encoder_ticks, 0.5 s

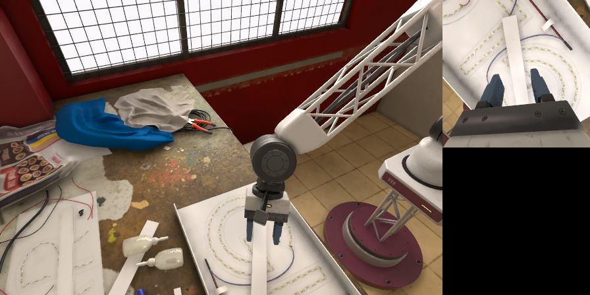R joints 3 21 16 90 40 43 93, 963 26 76, 29 42 -86, 83 -56 0, 51. Camera 1179 237 622, -33 -65 -68, -89 45 0
2087,2290,2228,3076,2500,2538,3110,51

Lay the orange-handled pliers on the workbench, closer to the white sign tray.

2090,2281,2221,3076,2490,2553,3120,27
